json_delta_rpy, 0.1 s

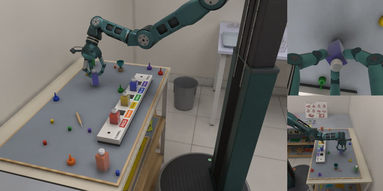R 596 -187 90, 0 0 -100, -55 -83 0, 35, tips 0 -25 152, 22 13 151, -23 13 152. Base. Camera 350 1000 706, 0 -84 -54, -100 1 -1

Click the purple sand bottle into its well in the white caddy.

{"arm": {"position": {"x": -12.1, "y": -4.1, "z": 7.1}, "rotation": {"roll": -0.1, "pitch": 0.3, "yaw": -3.2}, "grip": 0.12, "index": {"index_x": 0.7, "index_y": 0.3, "index_z": 1.0}}}
